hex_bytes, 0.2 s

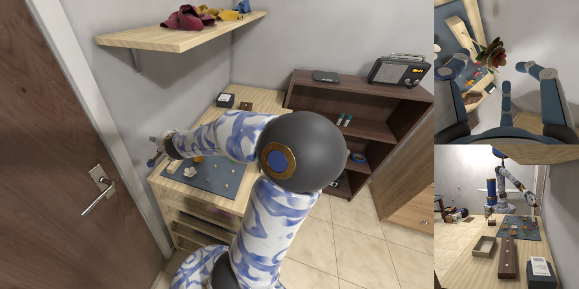R -207 441 541, -42 53 73, -25 -85 47, 70, tips 0 -75 147, 23 13 146, -23 13 146. Base. Camera 1504, 0 65 76, 100 0 0

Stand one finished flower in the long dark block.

8008008008008008007DF8007E0800800800800800800800800800800
